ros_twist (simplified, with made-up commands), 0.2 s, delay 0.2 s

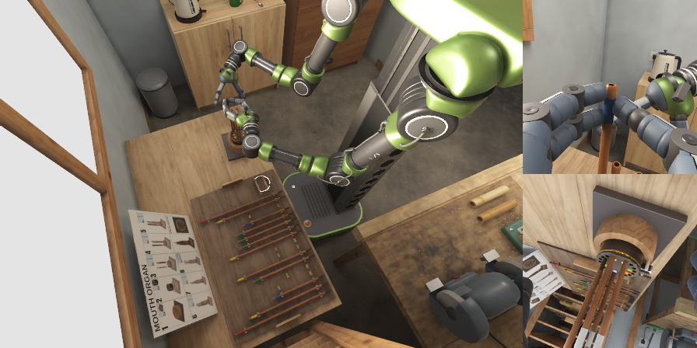R 464 -378 936, 18 66 -73, -90 -18 -39, 126, tips 0 -75 146, 12 74 147, -12 74 147. L 483 -261 1066, 45 -89 4, -90 -45 1, 4, tips 0 10 145, 12 -10 146, -12 -11 146. Base. Camera 559 502 1911, -12 -43 -90, -96 28 0

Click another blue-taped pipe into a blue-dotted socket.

right_twist: {linear: {x: 0.000, y: 0.000, z: 0.000}, angular: {x: 0.00, y: 0.00, z: 0.00}}
right_gripper: {position: 0.126}
right_thumb: {thumb_x: 0.000, thumb_y: 0.000, thumb_z: 0.000}
right_index: {index_x: 0.000, index_y: 0.000, index_z: 0.000}
right_middle: {middle_x: 0.000, middle_y: 0.000, middle_z: 0.000}
left_twist: {linear: {x: -0.001, y: 0.001, z: -0.013}, angular: {x: 0.00, y: 0.00, z: 0.00}}
left_gripper: {position: 0.000}
left_thumb: {thumb_x: 0.000, thumb_y: 0.000, thumb_z: 0.000}
left_index: {index_x: 0.000, index_y: 0.000, index_z: 0.000}
left_middle: {middle_x: 0.000, middle_y: 0.000, middle_z: 0.000}
cmd_vel: {linear: {x: 0.000, y: 0.000}, angular: {z: 0.00}}
